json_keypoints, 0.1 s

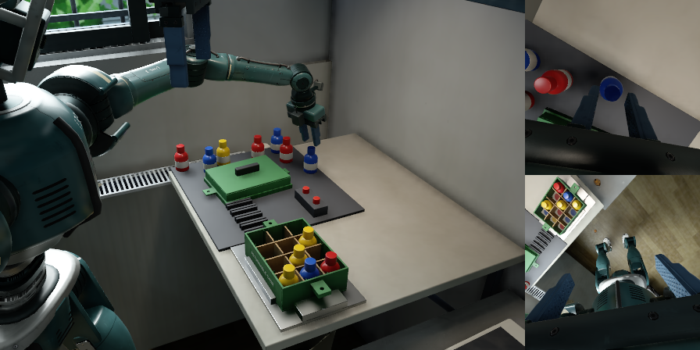R 351 -25 1410, 0 0 -100, 0 -100 0, 110. L 493 673 978, 18 21 -96, 76 -65 0, 36. Base. Camera 529 -637 1597, -12 86 -49, 99 13 -1
{"right": {"points": [351.2, -25.4, 1529.9, 351.2, 39.6, 1410.0, 351.2, -90.4, 1409.9]}, "left": {"points": [471.4, 648.4, 1093.5, 513.9, 655.3, 978.1, 471.7, 691.6, 978.2]}, "base": [0.0, 0.0, 0.000]}

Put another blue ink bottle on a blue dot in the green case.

{"right": {"points": [351.3, -25.3, 1529.9, 351.3, 39.8, 1409.9, 351.3, -90.2, 1409.8]}, "left": {"points": [472.8, 648.5, 1078.5, 515.3, 655.4, 963.1, 473.2, 691.7, 963.2]}, "base": [-0.2, -0.1, 0.000]}
